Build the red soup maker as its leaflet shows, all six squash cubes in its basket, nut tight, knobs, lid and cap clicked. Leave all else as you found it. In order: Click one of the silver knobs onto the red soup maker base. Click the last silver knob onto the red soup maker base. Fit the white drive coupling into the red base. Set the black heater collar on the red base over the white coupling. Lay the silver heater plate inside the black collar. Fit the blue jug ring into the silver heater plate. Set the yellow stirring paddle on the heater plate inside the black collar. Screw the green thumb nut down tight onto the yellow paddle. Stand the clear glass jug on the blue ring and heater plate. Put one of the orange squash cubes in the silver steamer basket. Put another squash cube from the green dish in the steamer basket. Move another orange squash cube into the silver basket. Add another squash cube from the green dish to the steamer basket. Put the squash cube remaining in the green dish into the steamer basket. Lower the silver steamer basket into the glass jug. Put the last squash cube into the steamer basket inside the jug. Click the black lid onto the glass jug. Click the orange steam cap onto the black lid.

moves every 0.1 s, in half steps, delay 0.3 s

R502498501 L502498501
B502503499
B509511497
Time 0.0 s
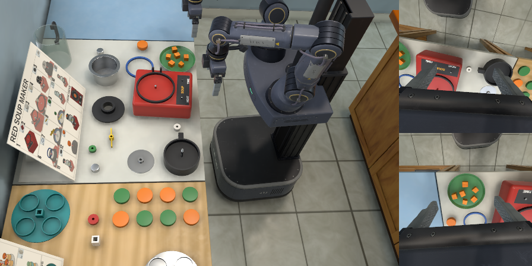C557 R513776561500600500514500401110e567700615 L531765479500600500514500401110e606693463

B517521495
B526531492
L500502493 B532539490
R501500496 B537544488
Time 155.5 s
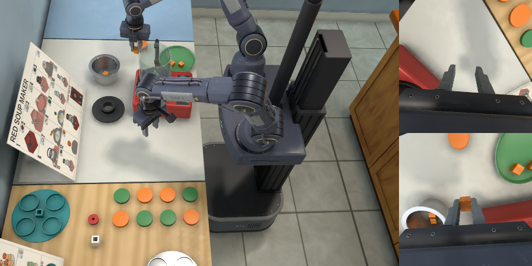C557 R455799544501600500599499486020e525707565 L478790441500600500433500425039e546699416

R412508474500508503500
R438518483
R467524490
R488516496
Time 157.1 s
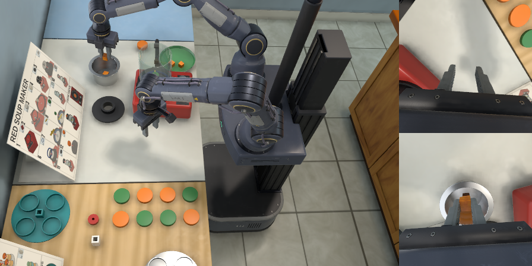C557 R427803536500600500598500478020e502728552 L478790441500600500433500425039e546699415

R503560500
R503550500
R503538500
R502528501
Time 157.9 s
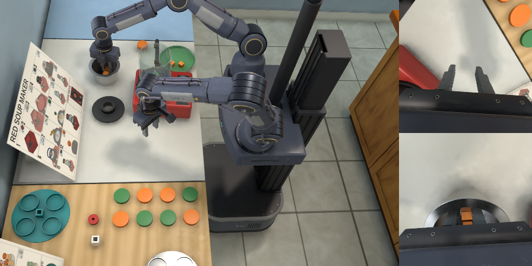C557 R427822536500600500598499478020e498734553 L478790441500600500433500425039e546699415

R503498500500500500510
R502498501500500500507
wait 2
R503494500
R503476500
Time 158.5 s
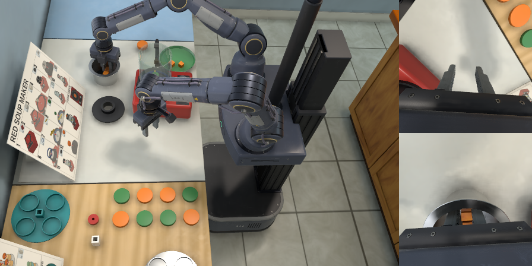C557 R427822536500600500598500478027e498735553 L478790441500600500433500425039e546699415

R503454500
R501436498
R503430500
R510430503
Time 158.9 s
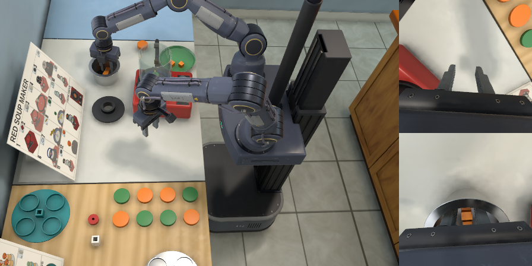C557 R427820536500600500598500478030e499734553 L478790441500600500433500425039e546699415

R524440505500504500506
R553454510500508500500
R580468517500514500500
R597482521500518500500
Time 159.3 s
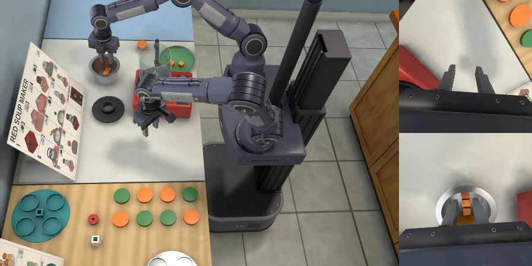C557 R428806536500600500598500478027e502728553 L478790441500600500433500425039e546699415

R603492523500520500500
R608498523500520500500
R608502523501522498500
R606506522501524498500
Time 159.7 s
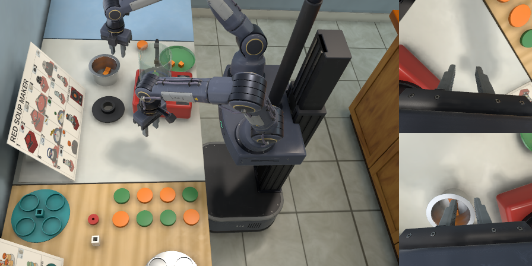C557 R445799540500600500594500467033e518711560 L478790441500600500433500425039e546699415

R607510521498524499500
R607514521498522499500
R602518521501520498500
R596526519501518498500
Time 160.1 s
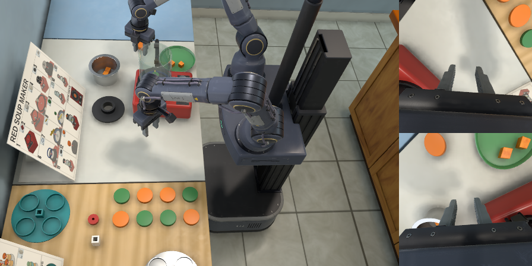C557 R464800544499600500589501454033e531703563 L478790441500600500433500425039e546700415

R582532517498514499500
R560536513498510499500
R532532507
R513520502
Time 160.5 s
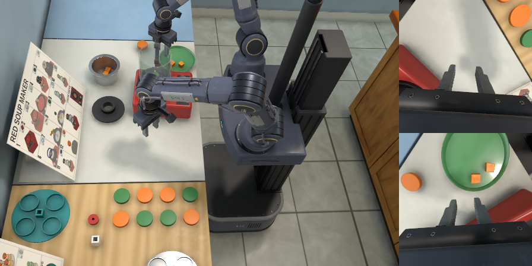C557 R486804549499600500581501441033e545697567 L478790441500600500433500425039e545700416

hold
hold
hold
R500514500500502500500
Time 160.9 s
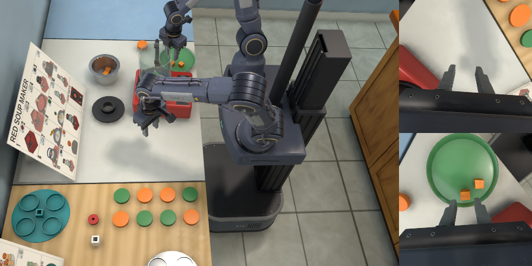C557 R494811551500600500578500437033e547697568 L478790441500600500433500425039e545700416

R500530500
R501540498
R501538498
R503532500
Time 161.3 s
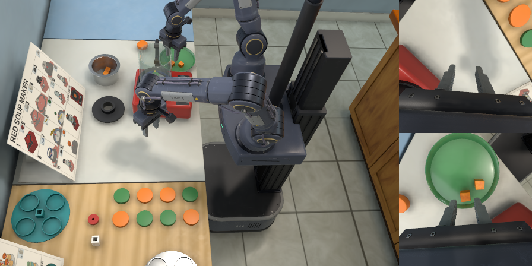C557 R494814551500600500577500437033e544698568 L478790441500600500433500425039e545700416

R503526500
R503514500
hold
hold
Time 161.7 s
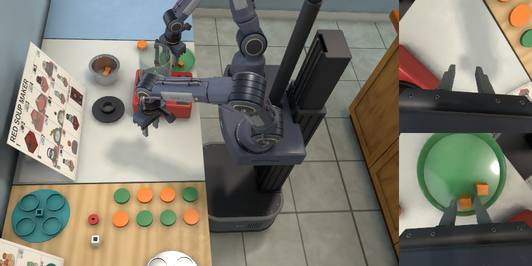C557 R494821551500600500577499437033e539699567 L478790441500600500433500425039e545700416

R500498500502500501467
hold
R503498500500500500500
hold
hold
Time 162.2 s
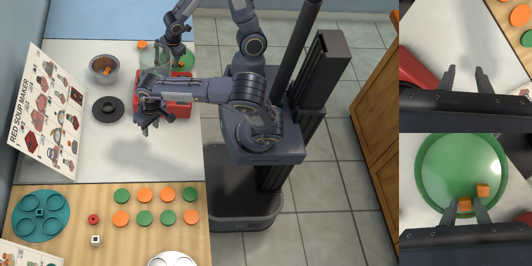C557 R494822551500600500577500437033e538700567 L478790441500600500433500425039e545700416

hold
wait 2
R500478500500502500500
R494454498500504500500
R472440491500512500500
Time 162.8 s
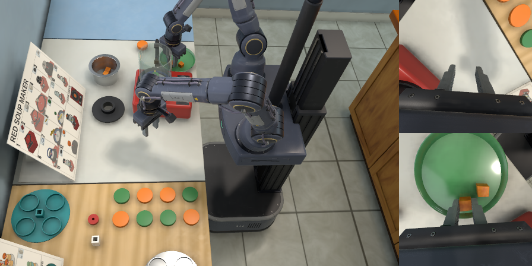C557 R494822551500600500577500437023e538700567 L478790441500600500433500425039e545700416

R446442485500520500500
R423450479500530500500
R412458477500536500500
R411466478500538500500
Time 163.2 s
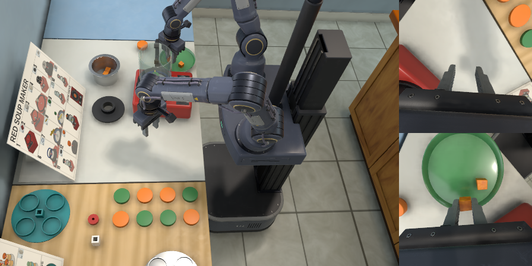C557 R492814550500600500575500433023e542698567 L479790441500600500433500425039e545700416

R417472480500538500500
R423478479500538500500
R423480479500538503500
R421482478500538503500
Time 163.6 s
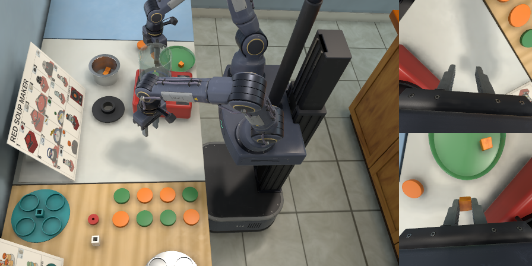C557 R474805545500600500556500417023e535700563 L478790441500600500433500425039e545700416

R423482479502538501500
R423484479500536500500
R418484479499538502500
R414486481499538502500
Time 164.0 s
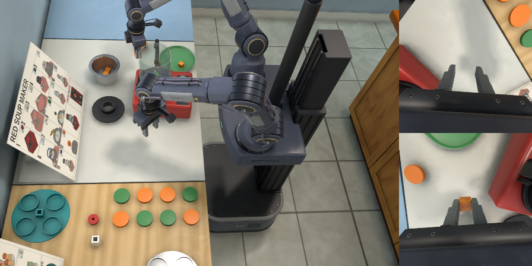C557 R455800540500600500527500404023e522707555 L478790441500600500433500425039e546699416

R411488478502536501500
R410496477502534501500
R410504477500530503500
R432518484499522502500
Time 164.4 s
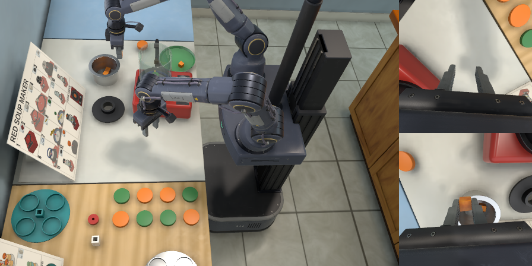C557 R439798536500600500503500400023e512714549 L478790441500600500433500425039e546699416

R462526491499514502500
R485518496
hold
hold
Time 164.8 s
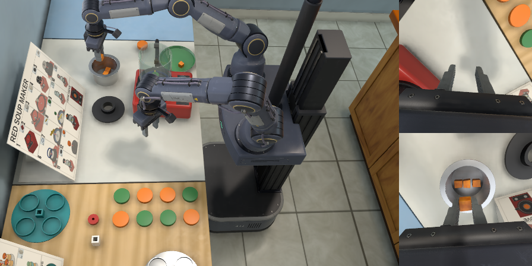C557 R421799531501600500481500402023e499732541 L478790441500600500433500425039e546699415

hold
R503516502
R505536504
R505556504
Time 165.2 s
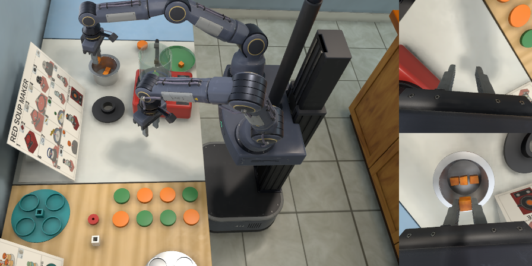C557 R419801531500600500479500402023e497736540 L478790441500600500433500425039e546699415

R502562501
R503560500
R503552500
R503538500
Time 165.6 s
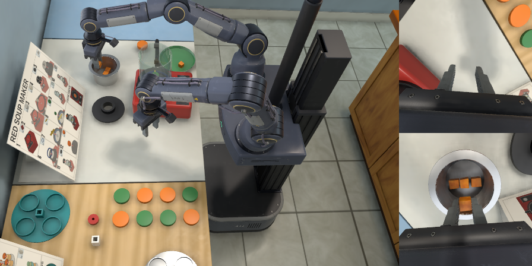C557 R419812531500600500479500402023e496738541 L478790441500600500433500425039e546699415

R502526501
R502512501
hold
R503498500
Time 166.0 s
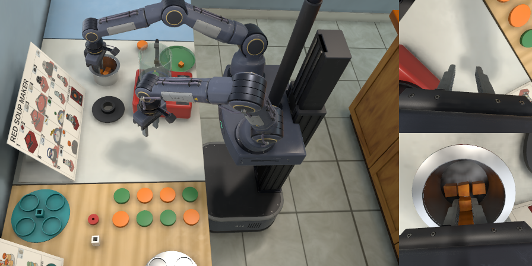C557 R419821531500600500479500402023e494741541 L478790441500600500433500425039e546699415

hold
R503498500500500500510
R503498500500500500507
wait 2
R502494501
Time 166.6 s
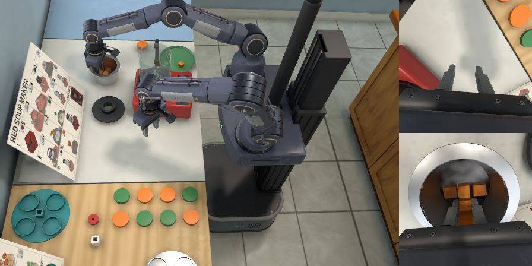C557 R419822531500600500479500402023e494741541 L478790441500600500433500425039e546699415

R502476501
R502454501
R503436500
R504428501
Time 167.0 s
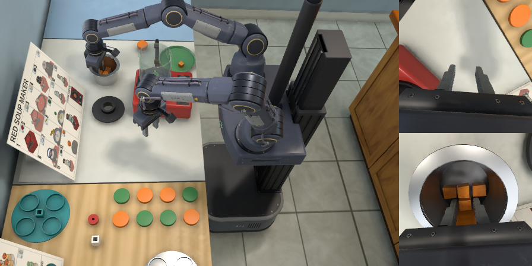C557 R419820531500600500479500402030e495741541 L478790441500600500433500425039e546699415

R511426506500502500500
R521432516500504500500
R548448533500508500500
R570468550500510500500
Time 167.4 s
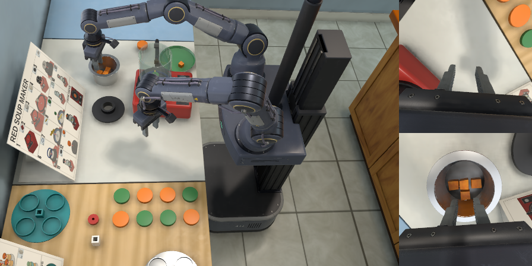C557 R420806531500600500478500402030e497735541 L478790441500600500433500425039e546699415

R584482561500512500500
R588494566500514500500
R591500561501514498500
R593504555501516498500
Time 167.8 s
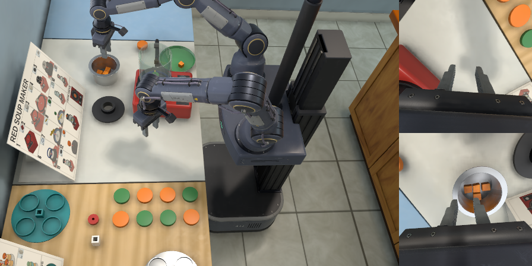C557 R430798539500600500473500404030e505723546 L478790441500600500433500425039e546699415

R599504545500518500500
R604504535500518500500
R608506523501518498500
R610506510500516497500
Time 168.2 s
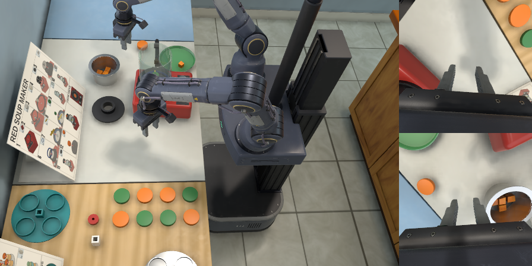C557 R449799552499600500462500408030e519709554 L478790441500600500433500425039e546699415

R608504496498516499500
R607504488500516500500
R609508482501516498500
R606514479501514498500
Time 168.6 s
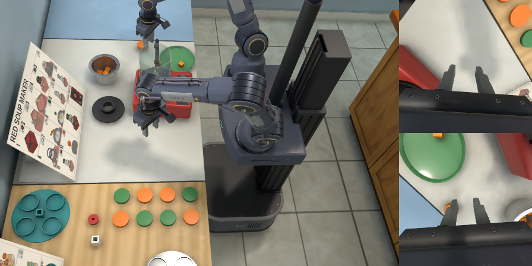C557 R475801556499600500449500414030e540697561 L478790441500600500433500425039e546700415

R598524479498512499500
R587534481498510499500
R558536489501508498500
R529534494
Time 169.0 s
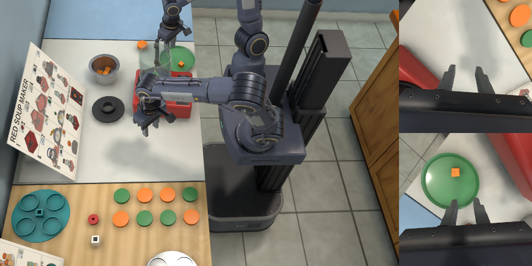C557 R497804552499600500440500420030e555693564 L478790441500600500433500425039e545700416

R512522497500502500500
hold
hold
hold
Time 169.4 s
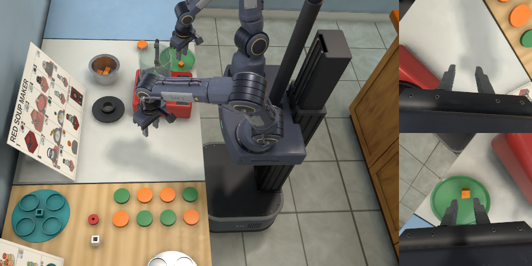C557 R505811550500600501437500422030e555693564 L478790441500600500433500425039e545700416

R500498500
hold
R500500500
R500500500
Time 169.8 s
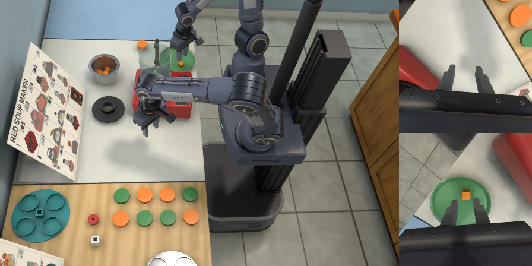C557 R505811550500600500437500422030e555693564 L478790441500600500433500425039e545700416

hold
hold
hold
R501514498500504500500
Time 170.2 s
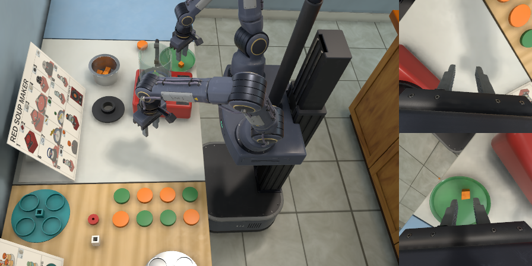C557 R504811550500600500437500422030e554693564 L478790441500600500433500425039e545700416

R502530497500506500500
R502538497500506500500
R501538498500504500500
R501534498
R503526500
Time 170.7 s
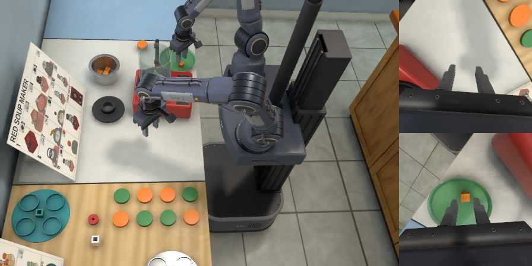C557 R504816550500600500434500424030e549694562 L478790441500600500433500425039e545700416

R503514500
hold
hold
R502498501500500500471
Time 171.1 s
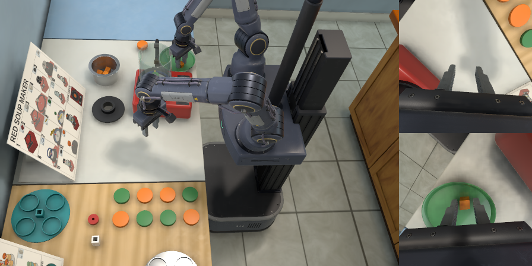C557 R504822550500600500434500425030e543696560 L478790441500600500433500425039e545700416

hold
hold
R503500500
hold
hold
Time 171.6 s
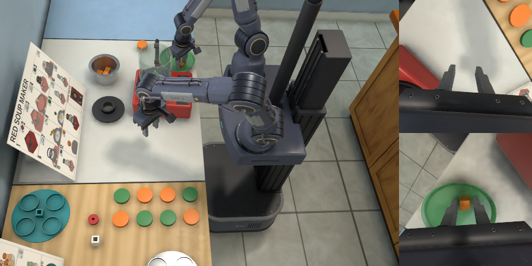C557 R504822550500600500434500425028e543696560 L478790441500600500433500425039e545700416

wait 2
R503478500
R497456500
R476440505499496502500
R453436510500492500500
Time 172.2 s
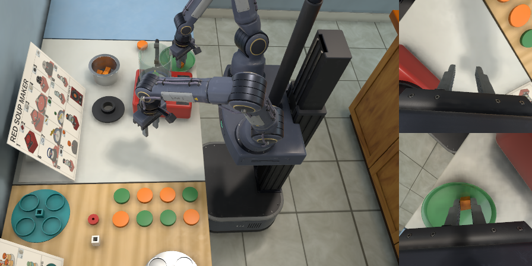C557 R505821550500600500434501425020e544695560 L478790441500600500433500425039e545700416

R429448514500488500500
R411460518500486500500
R403470519500484500500
R404476515500482500500
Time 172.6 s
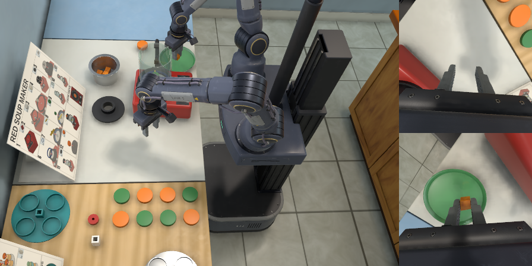C557 R495809552500600500438500422020e549694562 L478790441500600500433500425039e545700416

R402478507502480501500
R402478497500480503500
R403478482499480502500
R407478467500480500500
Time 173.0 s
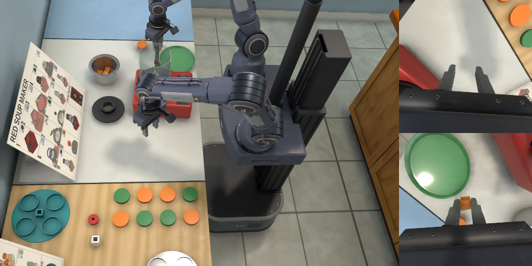C557 R474803554501600500449500414020e537698560 L478790441500600500433500425039e545700416

R414480455502480501500
R419480444500480503500
R422482434499482502500
R429486431500484500500
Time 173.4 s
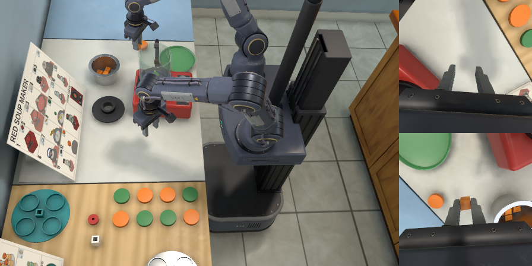C557 R456799550501600500461501408020e527704557 L478790441500600500433500425039e546699416

R432500431500486500500
R442514441500488503500
R462526461499492502500
R482528481499496502500
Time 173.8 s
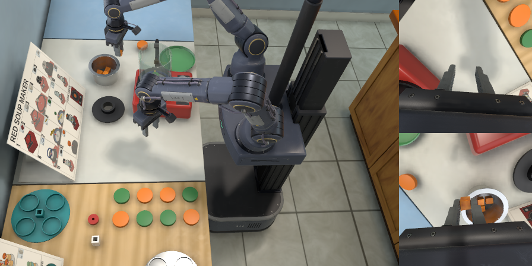C557 R439796535501600500473500404020e514712549 L478790441500600500433500425039e546699416

R495518496
hold
R502500501
hold
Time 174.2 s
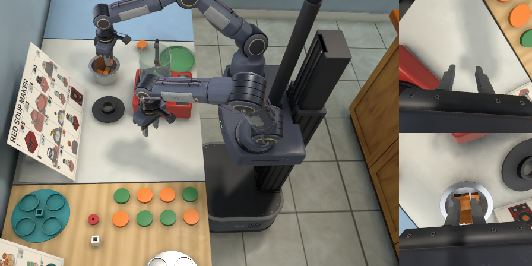C557 R432802528500600500478500402020e506721543 L478790441500600500433500425039e546699415

hold
hold
R504498501
hold
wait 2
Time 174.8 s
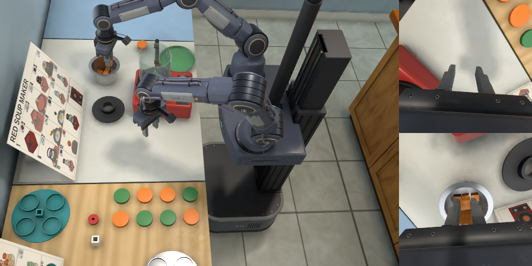C557 R432802528500600500478500402020e506721543 L478790441500600500433500425039e546699415

R502516501
R500536503
R500556503
R502562501
R503562500
